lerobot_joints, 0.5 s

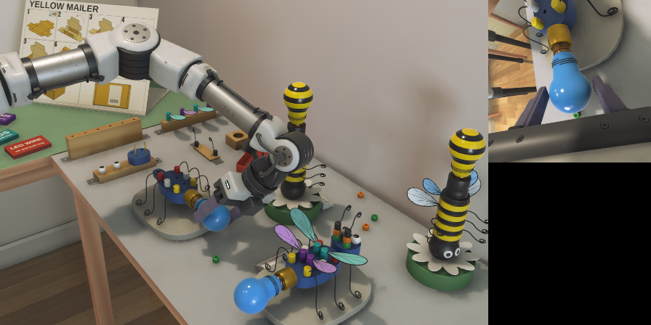R joints -2 96 113 79 -116 -107 25, 640 -218 824, -41 51 -76, 88 1 -47, 69. Torso joints 614. Base. Camera 135 -984 1493, 52 69 -51, 80 -60 0
{"j1.pos": -2.1, "j2.pos": 96.2, "j3.pos": 113.4, "j4.pos": 78.8, "j5.pos": -116.1, "j6.pos": -106.7, "j7.pos": 24.6, "grip.pos": 63, "t1.pos": 613.6, "forward.pos": 0.0, "left.pos": 0.0, "turn_left.pos": 0.0}

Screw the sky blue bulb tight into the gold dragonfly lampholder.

{"j1.pos": -3.4, "j2.pos": 104.7, "j3.pos": 115.9, "j4.pos": 96.3, "j5.pos": -103.4, "j6.pos": -94.8, "j7.pos": 3.6, "grip.pos": 63, "t1.pos": 610.9, "forward.pos": -0.2, "left.pos": -0.1, "turn_left.pos": 0.0}
